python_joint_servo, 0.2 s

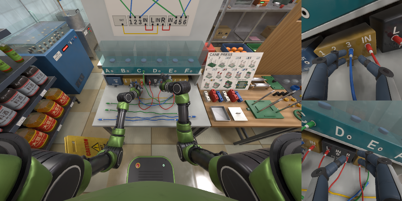R joints -8 12 121 31 -85 61, 661 -95 985, 92 2 -40, 19 -90 39, 26, tips 0 -22 145, 12 21 147, -12 21 147. L joints -7 8 103 31 -58 48, 709 125 876, 95 8 -29, -5 -91 -41, 28, tips 0 24 145, 12 -21 147, -12 -21 147. Torso joints 508. Base. Head 0 55. Camera 106 0 1503, 57 0 -82, 0 -100 0
right.servo_j([-0.146, 0.217, 2.119, 0.534, -1.477, 1.059])
right.gripper.move(0.026)
right.move_thumb(0.000, -0.022, 0.145)
right.move_index(0.012, 0.021, 0.147)
right.move_middle(-0.012, 0.021, 0.147)
left.servo_j([-0.119, 0.132, 1.805, 0.544, -1.007, 0.835])
left.gripper.move(0.028)
left.move_thumb(0.000, 0.024, 0.145)
left.move_index(0.012, -0.021, 0.147)
left.move_middle(-0.012, -0.021, 0.147)
torso.move(0.508)
base.move(0.000, 0.000, 0.000)
head.move(-0.002, 0.958)

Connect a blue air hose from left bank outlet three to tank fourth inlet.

right.servo_j([-0.167, 0.155, 2.169, 0.452, -1.423, 1.119])
right.move_index(0.012, 0.020, 0.147)
right.move_middle(-0.012, 0.022, 0.146)
left.servo_j([-0.122, 0.116, 1.838, 0.535, -1.019, 0.850])
left.gripper.move(0.026)
left.move_thumb(0.000, 0.022, 0.145)
